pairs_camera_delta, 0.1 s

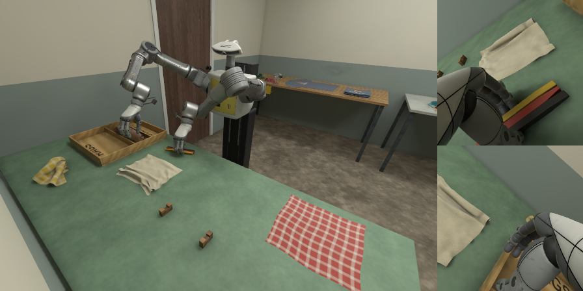R -453 -65 1041, -6 89 45, -45 38 -81, 44, tips 14 20 134, 25 81 135, 6 82 136, -11 82 131. L -215 23 1105, -3 87 48, 30 -45 84, 33, tips 14 -24 134, 25 -73 135, 7 -73 135, -11 -72 131. Base. Camera 1410, 3 -87 -50

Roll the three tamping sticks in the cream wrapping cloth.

R: position x=+0 y=+0 z=+0 grip=-1 thumb thumb_x=+0 thumb_y=+0 thumb_z=+0 index index_x=+0 index_y=+0 index_z=+0 middle middle_x=+0 middle_y=-1 middle_z=+0 ring ring_x=+0 ring_y=-1 ring_z=+0 | L: position x=+0 y=-5 z=-3 grip=-15 thumb thumb_x=-2 thumb_y=-20 thumb_z=-6 index index_x=-2 index_y=+11 index_z=-2 middle middle_x=+0 middle_y=+5 middle_z=-1 ring ring_x=+0 ring_y=+2 ring_z=+0 | base forward=+0 left=+0 turn_left=+0.0
